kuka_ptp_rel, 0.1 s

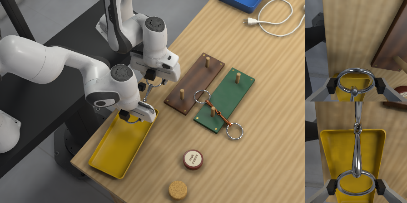R joints 23 20 22 126 -13 35 -52, 452 33 90, 1 0 -100, 96 27 1, 69. L joints 27 -5 -2 163 24 16 -68, 408 209 92, 6 -16 -99, 94 34 0, 69. Camera 1076 -377 1418, -39 33 -86, 73 68 -7

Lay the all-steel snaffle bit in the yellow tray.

R: PTP_REL {A1 -2.34, A2 -1.40, A3 -0.02, A4 2.20, A5 1.09, A6 -0.93, A7 -3.32}
R: GRIP(59.5)
L: PTP_REL {A1 0.89, A2 2.08, A3 1.46, A4 -2.50, A5 -1.17, A6 0.05, A7 3.87}
L: GRIP(59.3)
